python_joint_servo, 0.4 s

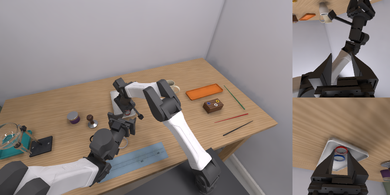R joints 14 57 66 33 92 -1, 585 -174 19, 41 7 -91, -24 97 -3, 39. L joints 55 25 125 -61 101 -3, 401 -129 212, 71 -70 1, 70 71 5, 58. Camera 26 -35 747, 62 -30 -73, -43 -90 0
right.servo_j([0.247, 0.999, 1.148, 0.572, 1.603, -0.011])
right.gripper.move(0.039)
left.servo_j([0.959, 0.444, 2.186, -1.069, 1.756, -0.051])
left.gripper.move(0.058)

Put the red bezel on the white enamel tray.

right.servo_j([0.247, 1.002, 1.143, 0.572, 1.603, -0.011])
right.gripper.move(0.050)
